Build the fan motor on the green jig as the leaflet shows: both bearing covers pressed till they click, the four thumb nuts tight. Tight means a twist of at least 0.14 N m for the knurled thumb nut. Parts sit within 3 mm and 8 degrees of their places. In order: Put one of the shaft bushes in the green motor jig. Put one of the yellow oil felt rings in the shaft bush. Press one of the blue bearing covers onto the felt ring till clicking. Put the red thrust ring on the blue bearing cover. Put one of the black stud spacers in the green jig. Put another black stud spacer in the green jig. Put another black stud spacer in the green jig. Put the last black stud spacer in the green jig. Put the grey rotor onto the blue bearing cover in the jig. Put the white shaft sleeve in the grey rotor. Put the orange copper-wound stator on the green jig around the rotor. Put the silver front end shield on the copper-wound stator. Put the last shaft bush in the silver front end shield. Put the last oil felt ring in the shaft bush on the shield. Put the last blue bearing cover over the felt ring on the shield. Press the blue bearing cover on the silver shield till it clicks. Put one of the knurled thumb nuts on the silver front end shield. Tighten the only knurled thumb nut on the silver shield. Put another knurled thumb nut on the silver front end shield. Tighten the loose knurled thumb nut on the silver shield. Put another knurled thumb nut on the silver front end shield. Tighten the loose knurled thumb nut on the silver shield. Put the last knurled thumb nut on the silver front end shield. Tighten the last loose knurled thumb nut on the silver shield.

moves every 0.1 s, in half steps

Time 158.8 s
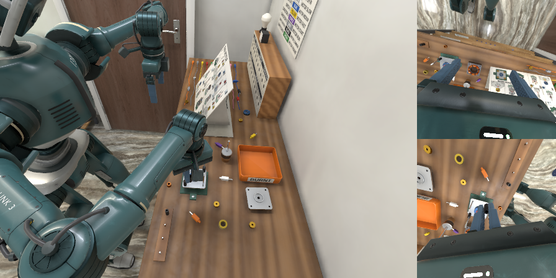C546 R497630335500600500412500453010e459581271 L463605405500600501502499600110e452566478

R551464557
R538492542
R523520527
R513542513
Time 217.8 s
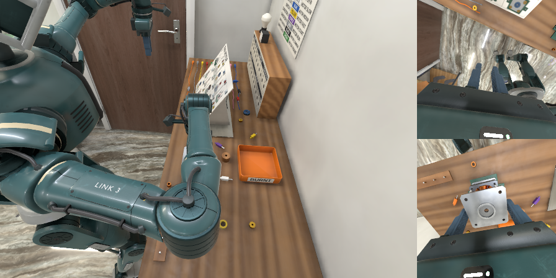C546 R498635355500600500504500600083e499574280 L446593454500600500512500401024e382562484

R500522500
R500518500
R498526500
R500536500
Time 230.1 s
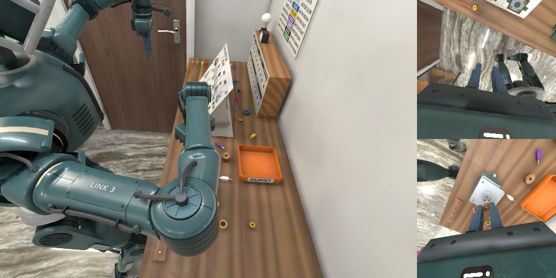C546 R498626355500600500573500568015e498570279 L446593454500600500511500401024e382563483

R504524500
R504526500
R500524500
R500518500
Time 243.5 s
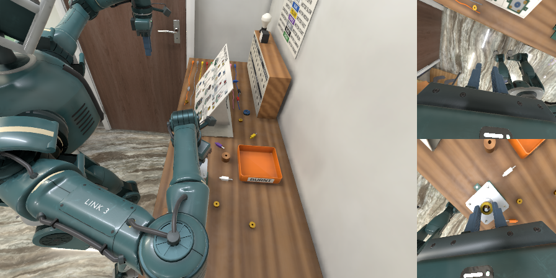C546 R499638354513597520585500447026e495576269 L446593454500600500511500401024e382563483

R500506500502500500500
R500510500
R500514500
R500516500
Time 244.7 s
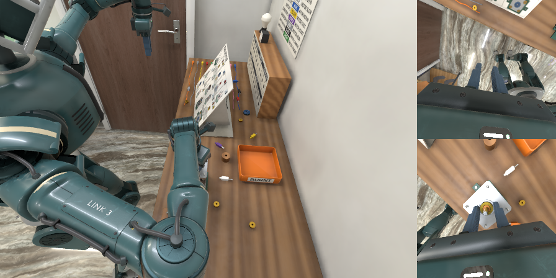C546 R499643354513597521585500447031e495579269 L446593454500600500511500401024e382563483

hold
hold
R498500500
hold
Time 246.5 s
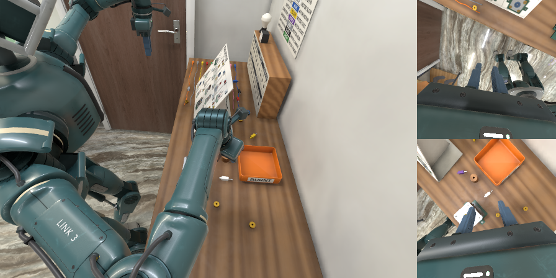C546 R523618347525589538584500446051e486574255 L446593454500600500511500401024e382564483

R599460469521500487500
R599460469521502485500
R599460469521502485500e491498490
R596460467521502485500e496502494
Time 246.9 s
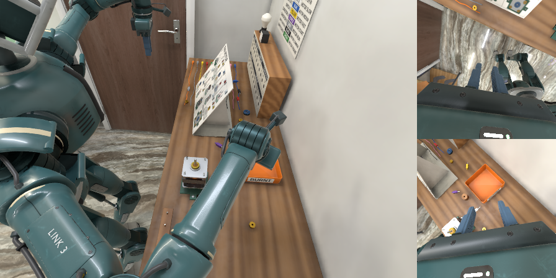C546 R544609340533579551584500445051e483576251 L446593454500600500511500401024e382564483

R598458467521502485500e502502502
R596460467521502485500e506508506
R595458469521502485500e513510513
R581466472519502487500e511508513
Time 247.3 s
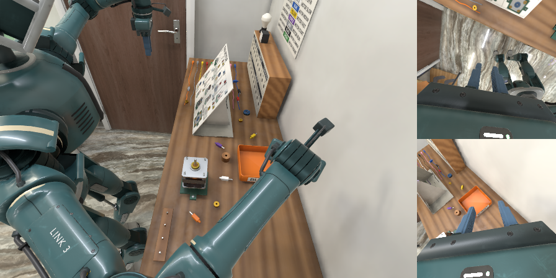C546 R562601334541568561583500445051e484577253 L446593454500600500512500401024e382563484

R567476477515502487500
R551492483510502491500
R535510488506502496500
R518512493
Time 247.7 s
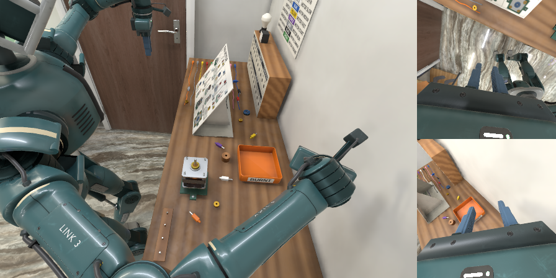C546 R576598330546558568583500444051e487579256 L446593454500600500511500401024e382564483

R506506496
hold
hold
hold
B502503507
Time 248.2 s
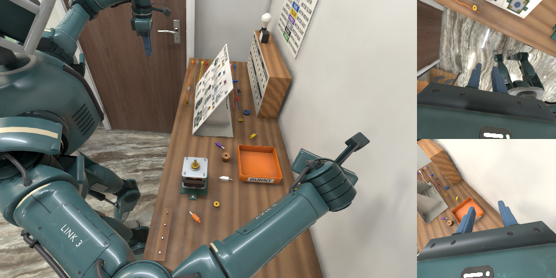C546 R577599329546557568583500444051e487579256 L446593454500600500511500401024e382564483

B505507519
B509511534
B513515547
B516519558
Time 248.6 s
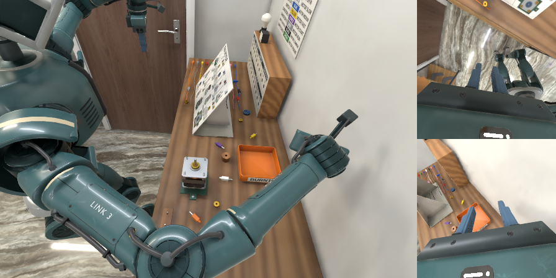C546 R580599351540557572587500451051e497579270 L438593463500600500520500402024e372564487

B518522566
B519524571
B519526574
B519526575
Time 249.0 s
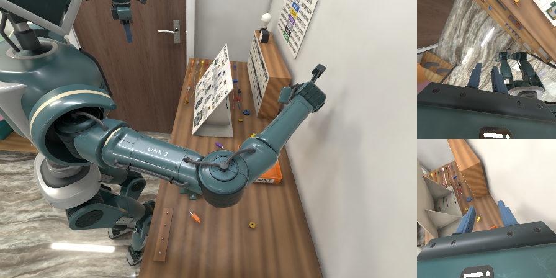C546 R579599403524557578596500471051e514579306 L417593483500600500540500408024e347564493

B519525573
B517522568
B515519559
B513516549
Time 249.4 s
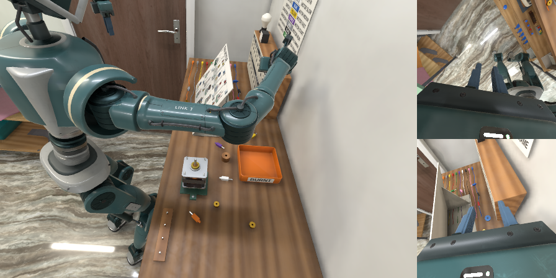C546 R567599452508558581600500490051e523579344 L392593498501600500558500418024e322564493

B510512537
B506508524
hold
hold
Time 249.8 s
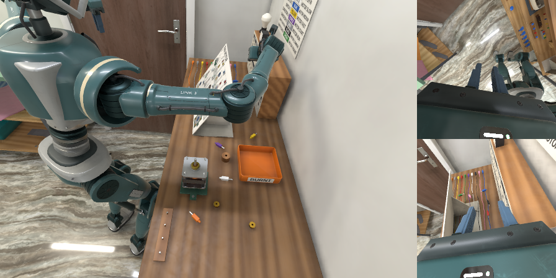C546 R559599470502558582600500498051e525579359 L382593502501600500564500423024e312564491

hold
hold
hold
hold
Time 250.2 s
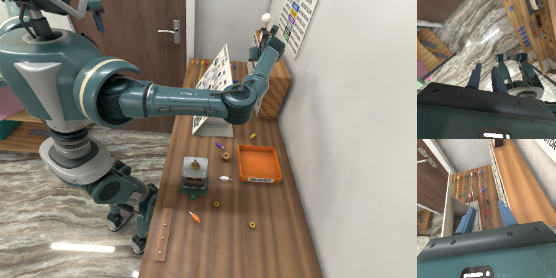C546 R560599469502557582600500498051e525579358 L382593502500600500564500423024e312564491

hold
R502528496
R502558494
R504588492500502500500
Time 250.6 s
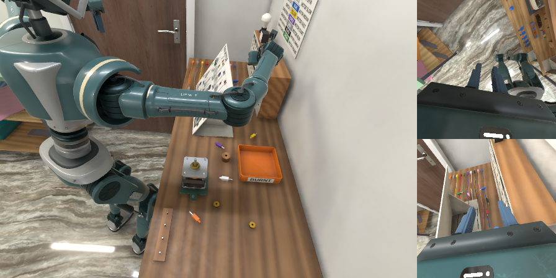C546 R560605468502558582600500498051e525581357 L382593502500600500564500423024e312564491

R503602490
R503612490500502500500
R504612492
R502612496
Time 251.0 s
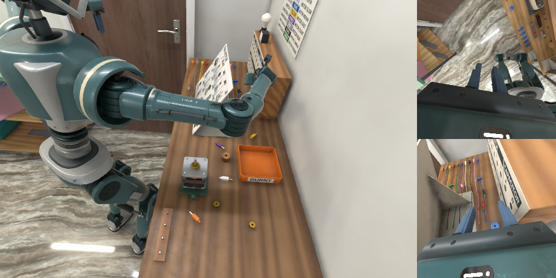C546 R561628466503557582600500497051e524589356 L382593502500600500564500423024e312564491

R500612498
R500612498
R500608498
R500588500
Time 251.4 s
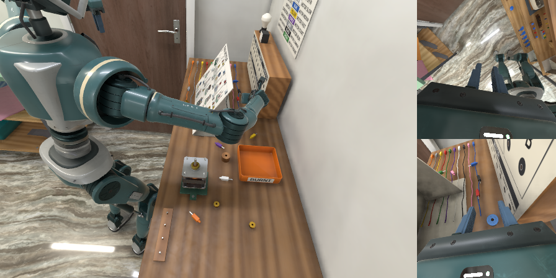C546 R561651466503557582600500497051e522600359 L382593502500600500564500423024e312564491

R500564500
R500534498
R500512498
hold
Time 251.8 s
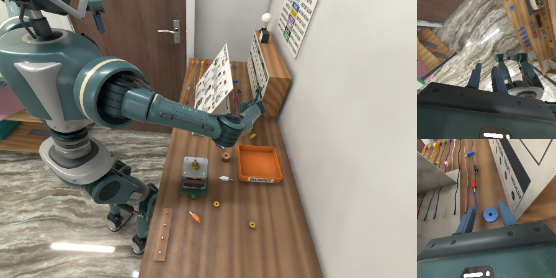C546 R561660466503557582600500497051e521605361 L382593502500600500564500423024e312564491

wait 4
R500498502
hold
hold
hold
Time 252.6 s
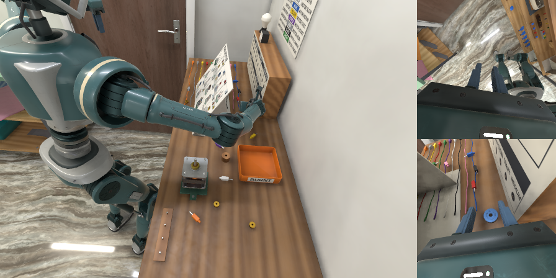C546 R561660466503557582600500497051e521605361 L382593502500600500564500423024e312564491

R504516498
R506532496
R504540496
R502534498
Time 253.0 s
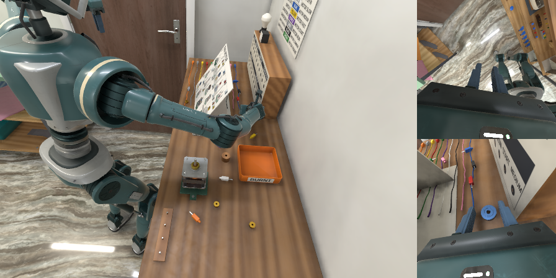C546 R562665466503557582600500497051e520608363 L383593502500600500564500423024e312564491

R500520500
hold
hold
R500500498498500500474
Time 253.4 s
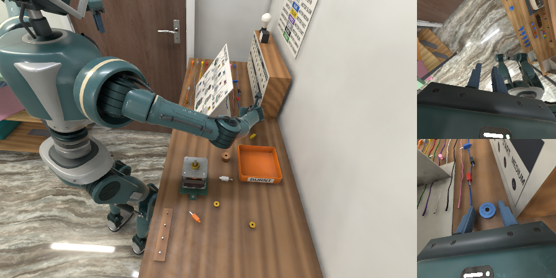C546 R562668466503557582600500497051e519610363 L382593502500600500564500423024e312564491

hold
R500500500
hold
hold
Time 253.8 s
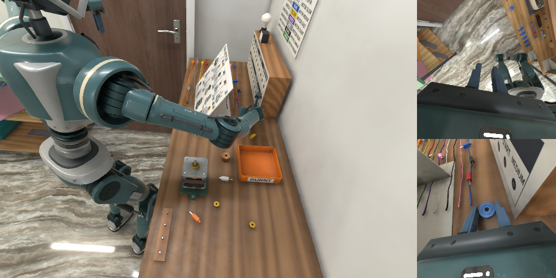C546 R562668466503558582600500497036e520610363 L382593502500600500564500423024e312564491

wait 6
R500502500
hold
hold
R500476500e508478494
R500446500e513462483
R502414502e517446479
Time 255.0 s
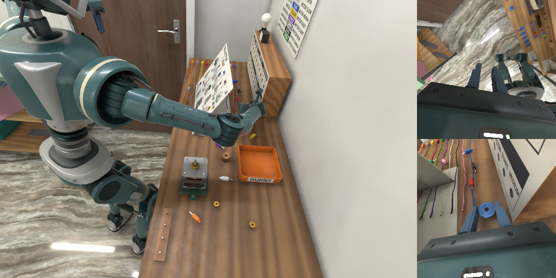C546 R562660466503558582600500496036e521606362 L383593502500600500564500423024e312564491

R500400502
R500392500502500500500
R498394500
R490394497500498500500
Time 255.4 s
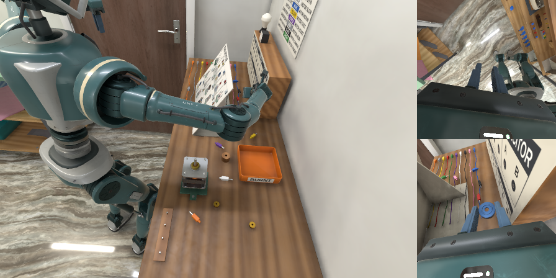C546 R562641465503557582600500496036e524594357 L382593502500600500564500423024e312564491

R482394495500494500500
R469398490500486502500
R459400488500480502500
R453404484500478500500
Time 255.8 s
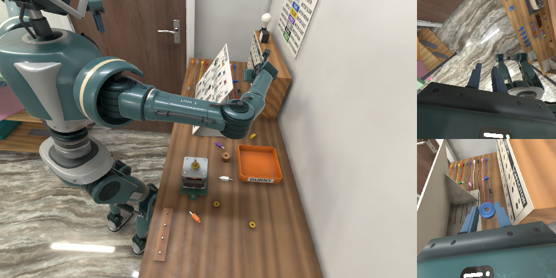C546 R554616463494557582600500507036e524586352 L383593502500600500564500423024e312564491

R449406483500480500500
R439414477500480502500
R427424474500476502500
R412448469500464500500
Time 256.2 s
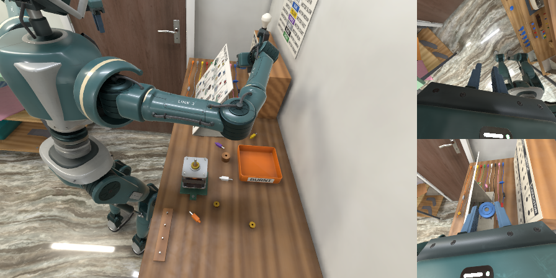C546 R540599457481558579597500524036e523582346 L382593502500600500564500423024e312564491

R400470463500452500500
R392488460500450502500
R390500458500452502500e497498478
R392506458500452500500e497498480
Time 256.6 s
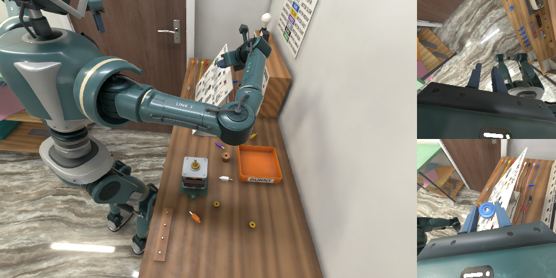C546 R518596448455558568583500556036e522581341 L382593502500600500564500423024e312563491

R394506457500452502500e497502486
R404508461500456502500e500504494
R420512466500462502500e500502498
R443522475500474500500
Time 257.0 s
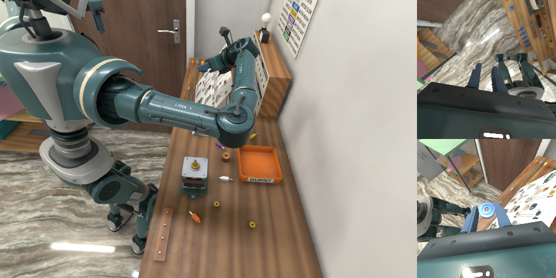C546 R500598441438557553565500576036e521582339 L382593502500600500564500423024e312563491

R465530484500486500500
R484522493
R494508498
hold
